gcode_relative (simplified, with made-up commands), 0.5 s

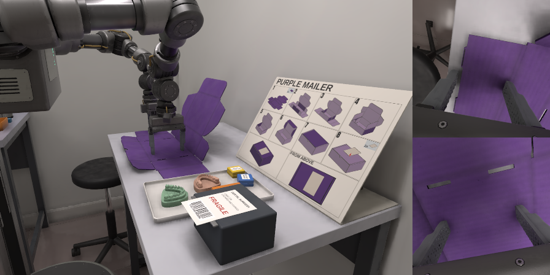R 453 -30 15, 0 0 -100, -100 1 0, 96. L 464 254 17, 0 -8 -100, 0 -100 8, 66. Base. Camera 221 -893 330, 39 87 -29, 92 -40 0

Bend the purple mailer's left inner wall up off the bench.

T1 G91 G1 X0.0 Y0.0 Z0.0 A0.0 B0.0 C0.0 S96.0
T2 G91 G1 X0.4 Y-13.1 Z-5.1
